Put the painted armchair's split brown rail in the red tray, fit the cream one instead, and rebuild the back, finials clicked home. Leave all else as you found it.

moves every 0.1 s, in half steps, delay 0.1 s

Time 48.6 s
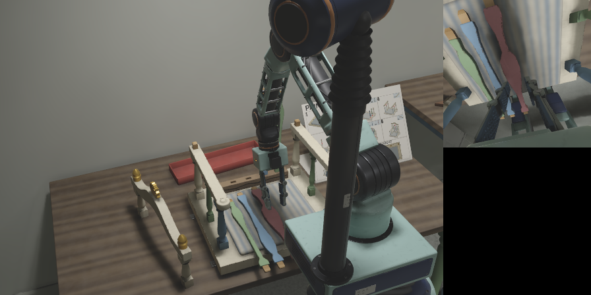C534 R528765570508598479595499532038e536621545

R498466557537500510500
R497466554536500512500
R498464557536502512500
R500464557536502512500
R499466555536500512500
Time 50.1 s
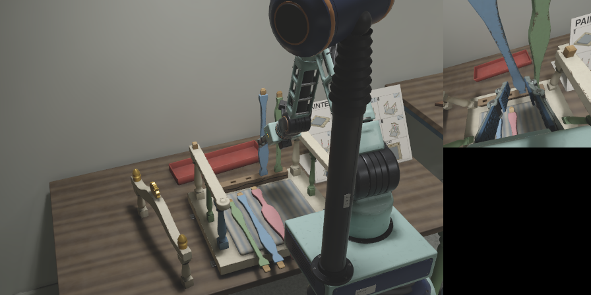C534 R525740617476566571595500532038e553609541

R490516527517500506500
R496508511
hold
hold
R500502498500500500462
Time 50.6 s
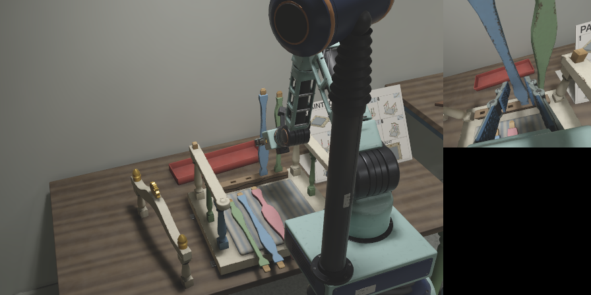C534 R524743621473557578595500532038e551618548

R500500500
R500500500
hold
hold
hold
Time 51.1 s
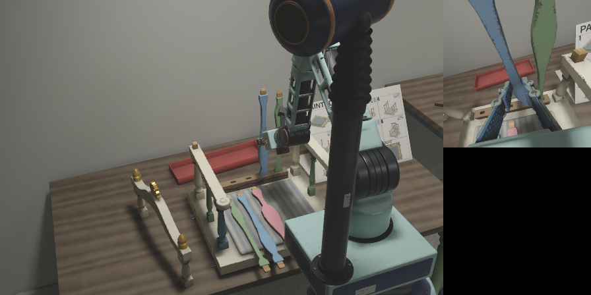C534 R524743621473557578595500532026e551618549

hold
R500484500
R500466500
R501450496496500499500
R501446494490500498500
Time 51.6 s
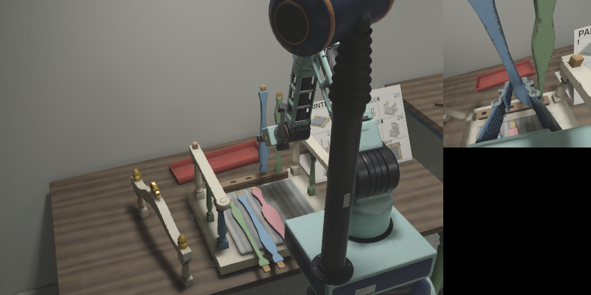C534 R524739621474558577595500532026e552615546

R505462487481500494500
R509488477473498490500
R510502471468498487500
R510506469466498487500
R510510469466500489500
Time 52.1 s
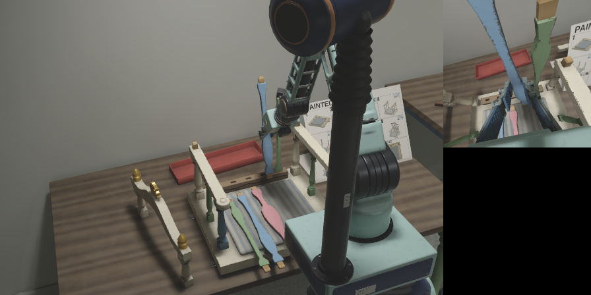C534 R525733616478576562594500533026e556603534

R510516469466500489500
R510520469466498489500
R511524466466498489500
R512528464466500489500
R512532464466500489500
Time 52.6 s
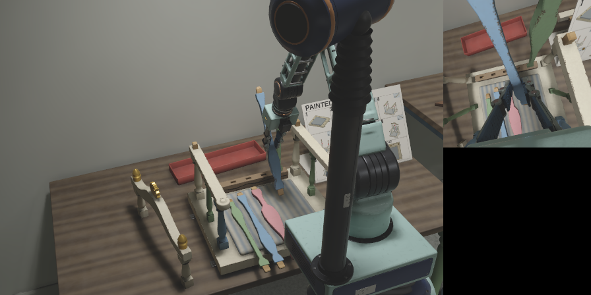C534 R529738607487594533594501534025e556602533

R512534462466500489500
R515538458466500489500
R515542456466500489500
R516546454466500489500
R516548452466500489500
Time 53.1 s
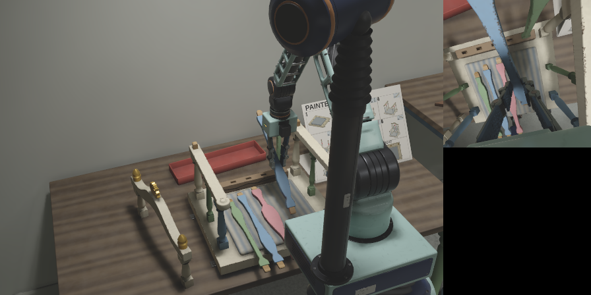C534 R532749595498600500594502534025e552610541

R517550448468502487500
R518554444468502487500
R518558442466500487500
R521560439466500489500
R522562435466500489500
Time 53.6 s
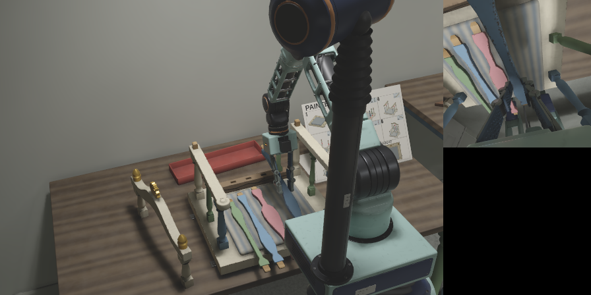C534 R537764580511594468594501533025e548625553

R519558437469500490500
R519556441473500490500
R512546460481500492500
R506532481491500496500
R501516494
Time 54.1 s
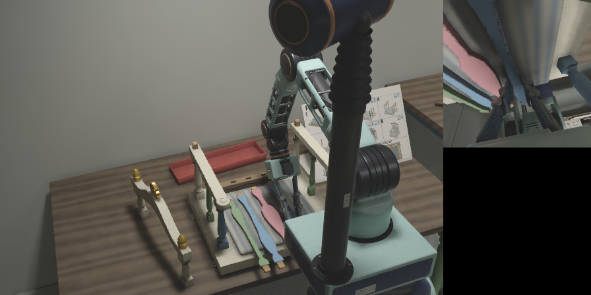C534 R542779566518582446595500533025e544644562

R500506498
hold
hold
R500500500
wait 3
R500500500500500500512
hold
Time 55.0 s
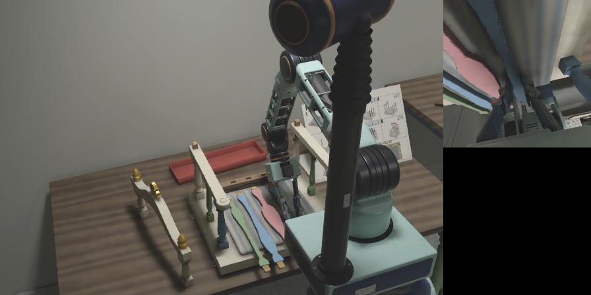C534 R542780565518582446595500533025e544646562

hold
hold
R500498500502500500500
R500488502508500502500
R499472504515500505491
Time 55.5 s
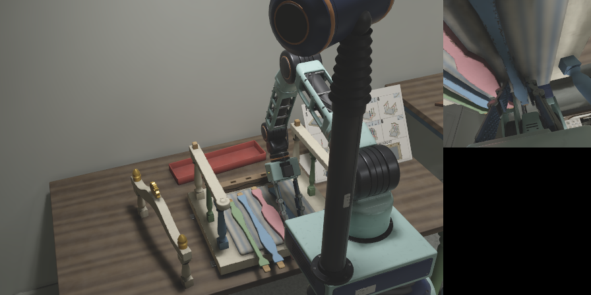C534 R542780566518582446595500533038e544646562

R500454510525500507500
R498446518533502509500
R497452534535502509500
R498462549535500509500
R499466555537500510500
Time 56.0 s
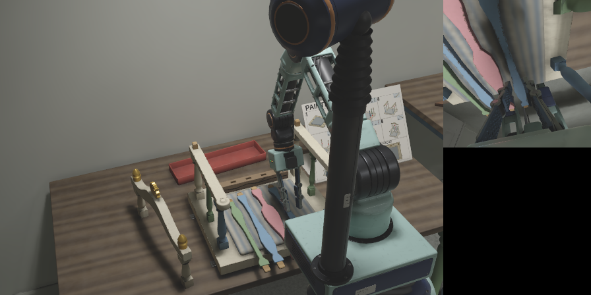C534 R542768570512594468595499532029e547625553

R499466555536500512500
R497466554536502512500
R497466554535502509500
R499466555535500509500
R499466555536500512500
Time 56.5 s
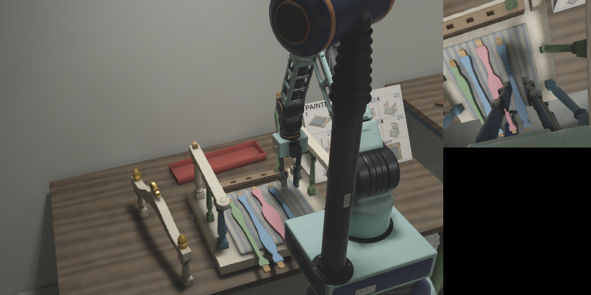C534 R541759585502600502595498530029e551612543

R499464555536500512500
R497464554536500512500
R497466554536500514500
R499466555536498514500
R500464557536498514500
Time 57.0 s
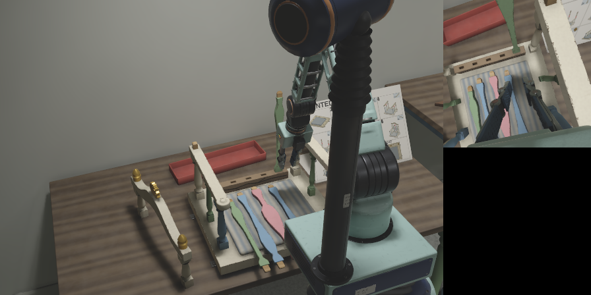C534 R540749600490593536596499530029e558605538

R498464557536498514500
R499466555536498512500
R497472554536498512500
R489494555534498513500
R487514552532498513500
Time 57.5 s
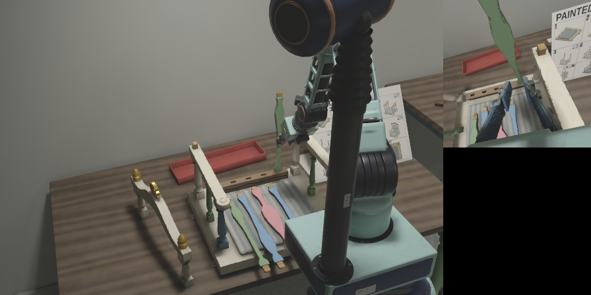C534 R540739616479574564595500531029e566606540

R489522545525498509500
R492518531517500506500
R495510515510500502500
hold
hold
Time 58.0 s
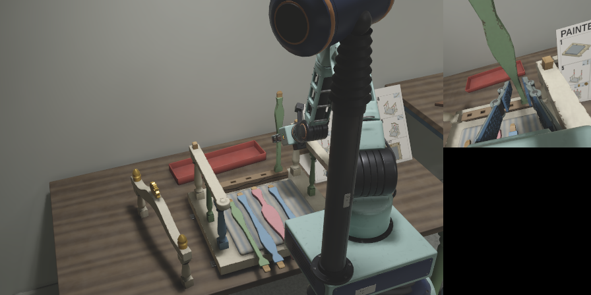C534 R537743626473558577595500532029e567618551

R500500498500500500471
hold
R500500500
hold
hold
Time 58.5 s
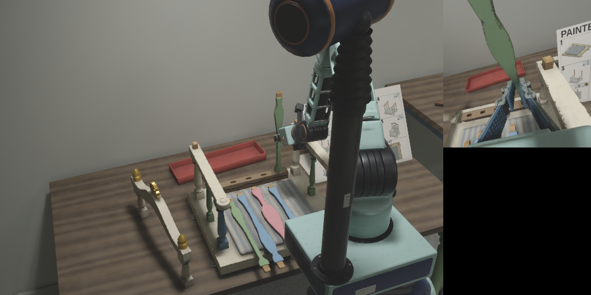C534 R537743626473558577595500532013e567618552

hold
hold
R500488500
R500470500
R500454498498500500500
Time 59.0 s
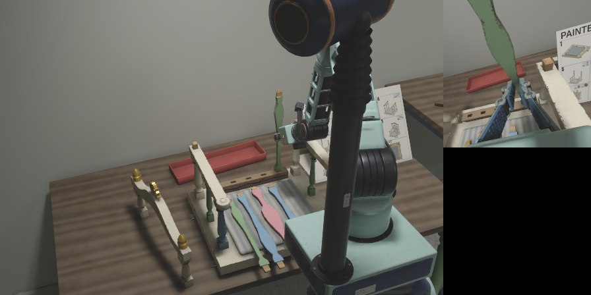C534 R537742626473558577595500532013e567617551

R501446494494500499500
R503460486483500494500
R504484478473500490500
R504500472468500489500
R507506469466500489500
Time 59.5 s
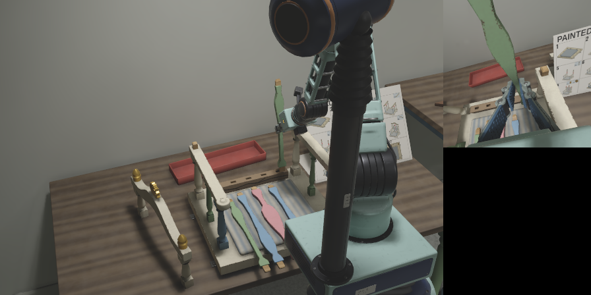C534 R538732622477570568595500532013e567605539

R508510469466502487500
R509514467466502487500
R507520467466500489500
R511522466466500489500
R512528464464500486500
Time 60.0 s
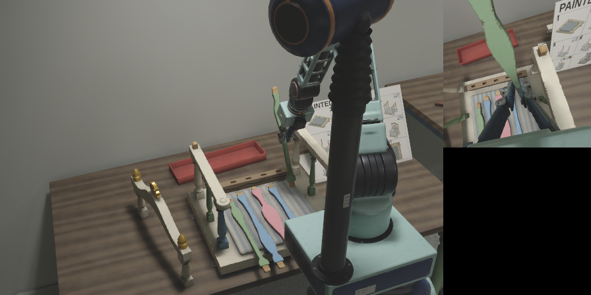C534 R540736613486590541595500532013e565602535

R510530463464502486500
R510534461466502489500
R511538457466500489500
R511542455466498489500
R514544454466500489500
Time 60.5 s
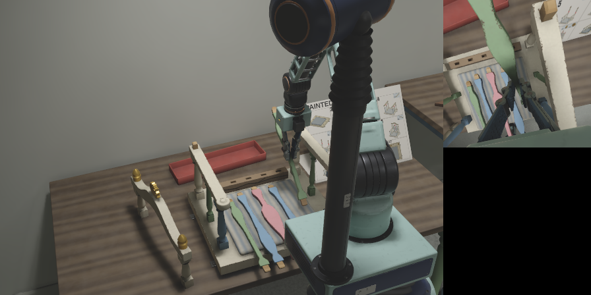C534 R543746602498600509595499532013e562608541

R515548450466500489500
R515550448466500489500
R516554444466500489500
R517558440465500491500
R517560436465500491500
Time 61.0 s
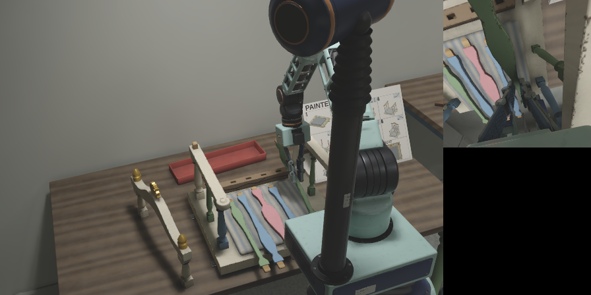C534 R547760588509596475595500532013e558621553

R519560437468500489500
R519560437469500490500
R519558439471500492500
R513548456479500494500
R507536477489500496500
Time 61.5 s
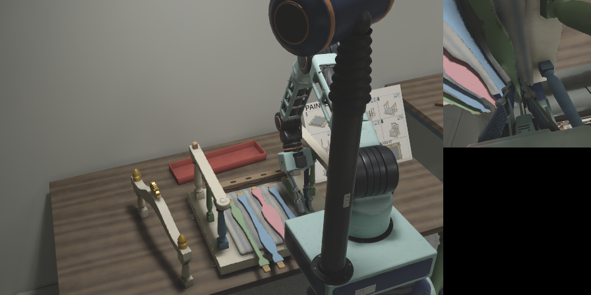C534 R553776571517584448595501532013e555641563

R502520492
hold
R500502500
hold
R500500500500500500500
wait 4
R500500500500500500516
hold
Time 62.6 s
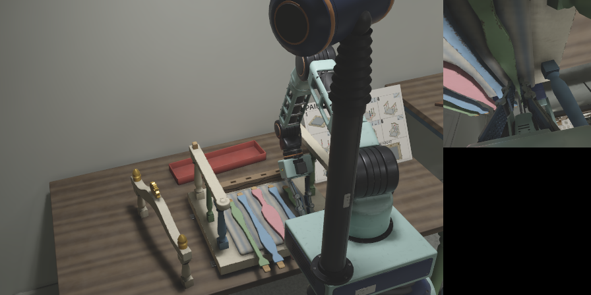C534 R553780569518582445595500532013e554647565

hold
hold
hold
hold
R500496500504500501500
R500484502509500504500
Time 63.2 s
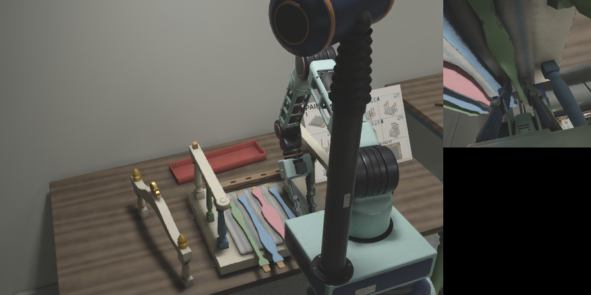C534 R553780569518582445595500532029e554647565

R499468506517498508516
R494456511522494511500
R486458518522486511500
R475476532514476511500
R467492540506468509500
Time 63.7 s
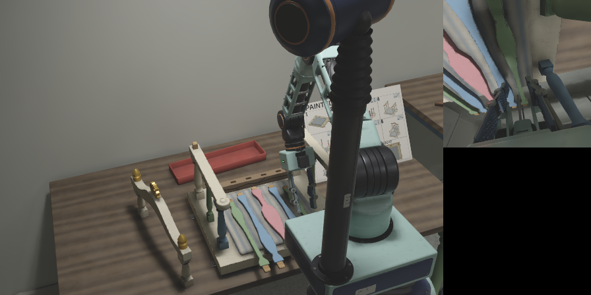C534 R552771571514590460593502537045e556631559

R467498542505464507500
R465498540505464507500
R465498540504466509500
R467500542504466509500
R467500542504464509500
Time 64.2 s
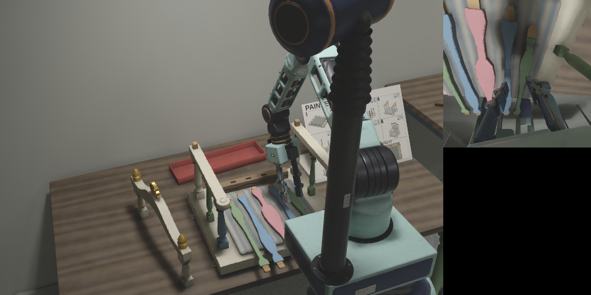C534 R542770582518594470576506565045e552632558

R465498540504464509500
R467498540506466509500
R467498542506466509500
R467498540504466509500
R467498540504466509500
